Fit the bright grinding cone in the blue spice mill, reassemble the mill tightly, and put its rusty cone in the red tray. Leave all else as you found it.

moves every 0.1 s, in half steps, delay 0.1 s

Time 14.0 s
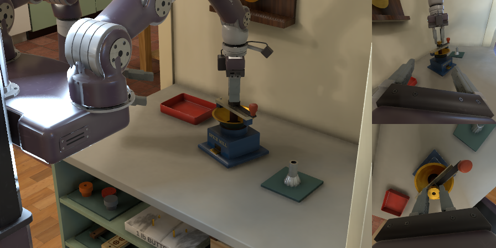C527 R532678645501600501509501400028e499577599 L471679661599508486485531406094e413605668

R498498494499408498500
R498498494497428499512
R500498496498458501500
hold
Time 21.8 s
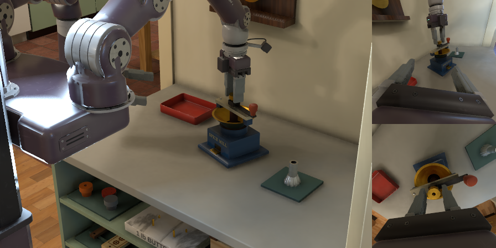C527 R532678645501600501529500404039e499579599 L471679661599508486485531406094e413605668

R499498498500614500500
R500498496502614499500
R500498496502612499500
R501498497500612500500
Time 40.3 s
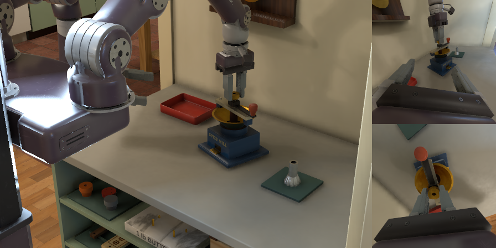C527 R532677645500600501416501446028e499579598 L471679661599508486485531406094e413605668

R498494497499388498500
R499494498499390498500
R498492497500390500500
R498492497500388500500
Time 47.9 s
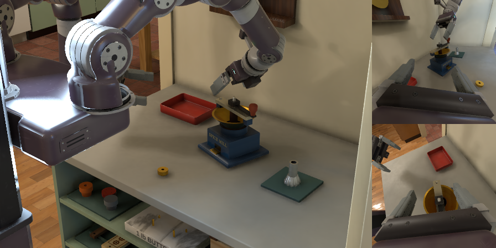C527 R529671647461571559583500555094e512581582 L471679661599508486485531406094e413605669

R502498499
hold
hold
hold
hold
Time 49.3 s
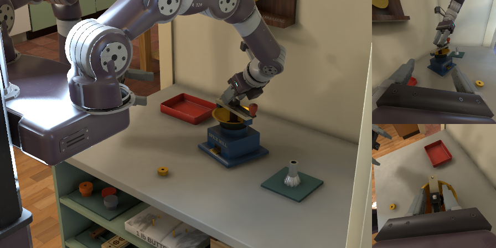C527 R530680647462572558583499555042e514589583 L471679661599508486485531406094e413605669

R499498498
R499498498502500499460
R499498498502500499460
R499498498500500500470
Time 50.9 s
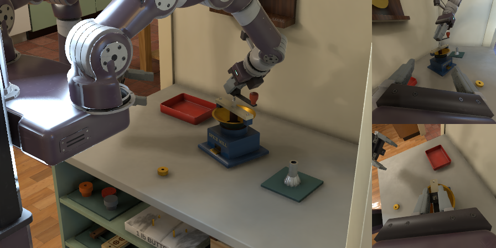C527 R530672647462572559583499555023e513583582 L471679661599508486485531406094e413605669

R500500441
R500514419500502500500
R501528406498504501500
R502538403497504499500
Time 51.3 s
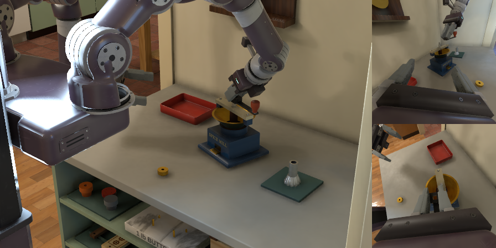C527 R530673634464572560584498553023e514579576 L471679661599507486485531406094e413605669

R501550406497504499500
R500558412497504499500
R500568419497504499500
R501576428497504499500
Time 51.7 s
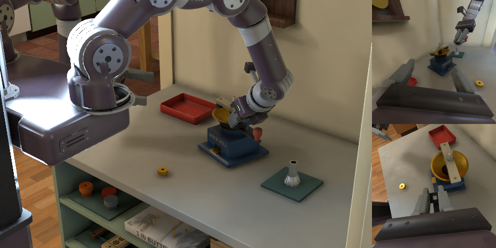C527 R531684615466572560586499551023e518582566 L471679661599508486485531406094e413605669

R500586441497504499500
R500592452498504497500
R500592467498504497500
R499584479498504497500
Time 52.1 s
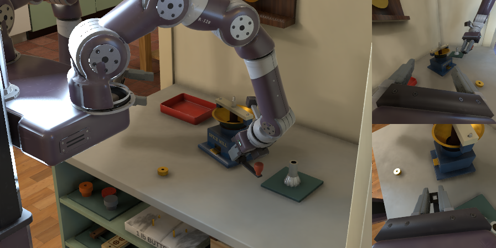C527 R531703603467573560587499549023e523596559 L471679661599508486485531406094e413605669

R499566491499504498500
R500548496
R499532498
R499522498
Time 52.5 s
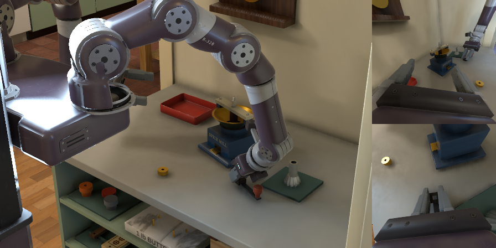C527 R531716601469573560588499547023e523609558 L471679661599508486485531406094e413605668

hold
hold
R498502501
hold
R498502501499500498518
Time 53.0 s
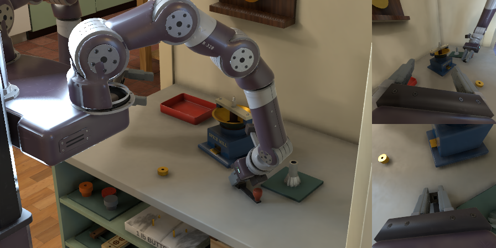C527 R532718601469573560588499547023e523612558 L471679661599508486485531406094e413605668

hold
hold
hold
R499496498
R499480498
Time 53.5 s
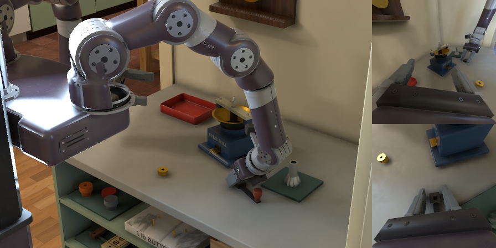C527 R532718602469574560588499547041e523612558 L471679661599508486485531406094e413605669

R498460501
R497438507504498502500
R496422512505496504500
R497410525508496505500
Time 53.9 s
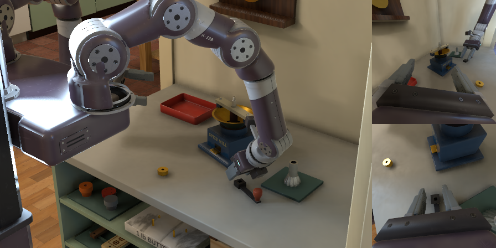C527 R532711602469573561588498547041e523605558 L471679661599508486485531406094e413605669

R496406538509496506500
R495408551509496506500
R496412560509494506517
R497416569509494506500
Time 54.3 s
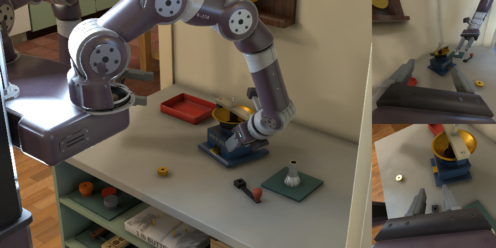C527 R531693610466569563587498549041e521591561 L471679661599508486485531406094e413605669

R498422575509496506540
R496428579509496506527
R497434583510496505512
R496444586510496505500
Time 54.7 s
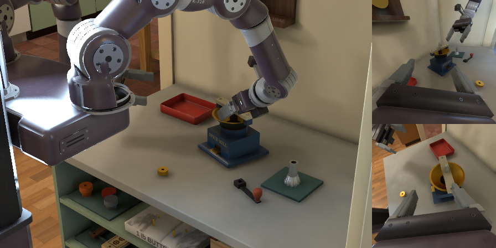C527 R531677625461564566585499552085e518583568 L471679661599508486485531406094e413605669

R497456583509496506500
R496474572508496505500
R497494554507498503500
R499510532
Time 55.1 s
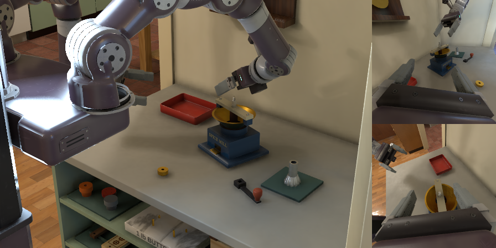C527 R530667642456559568584499555094e516584576 L471679661599508486485531406094e413605668

R500518512503500501500
R500514500
hold
hold
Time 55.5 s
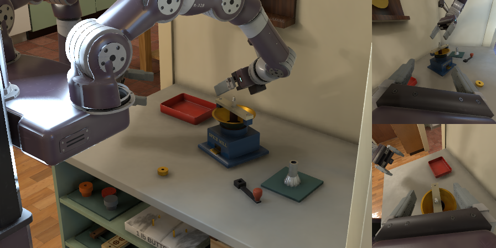C527 R530670647455557568583499555094e516588579 L471679661599508486485531406094e413605669

hold
hold
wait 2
R499518498502500499460
R499538498502500499460
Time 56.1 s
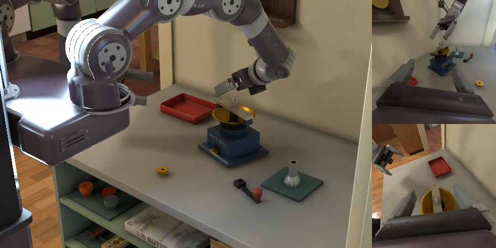C527 R530671647456557569583499555091e516588578 L471679661599508486485531406094e413605669

R499550498500500500467
R499550498
R499540498
R499526498
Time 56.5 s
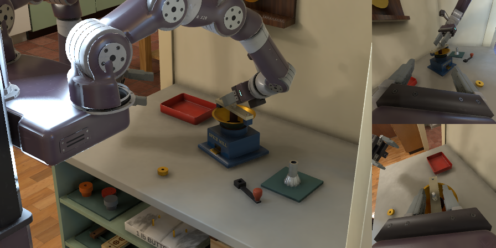C527 R530681647455557569583499556043e517597579 L471679661599508486485531406094e413605669

R499512498
hold
hold
R499498498500500500460
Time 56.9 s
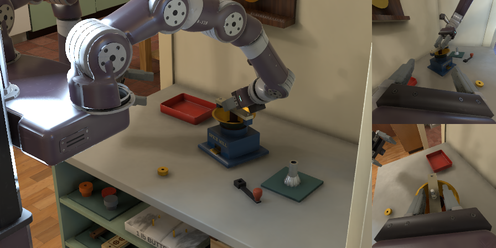C527 R530684647455557569583498555043e517601579 L471679661599508486485531406094e413605669

R497498499500500500460
R497498499500500500469
hold
R499494498
R499482498
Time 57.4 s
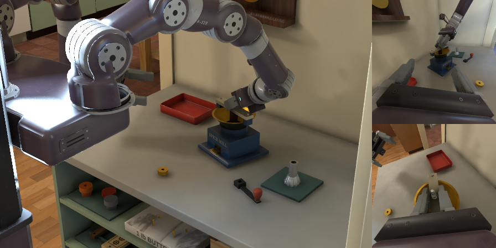C527 R530684647455557569583499555026e517601579 L471679661599508486485531406094e413605669

R499466498
R499456498
R499452498
R499454498
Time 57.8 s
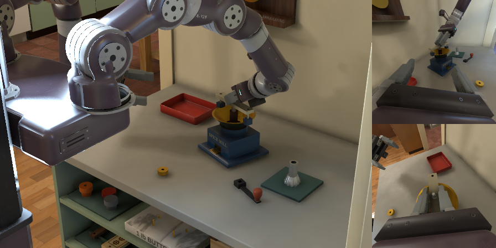C527 R530679647456557569583498555026e517595579 L471679661599508486485531406094e413605669

R499462498
R499476498
hold
hold
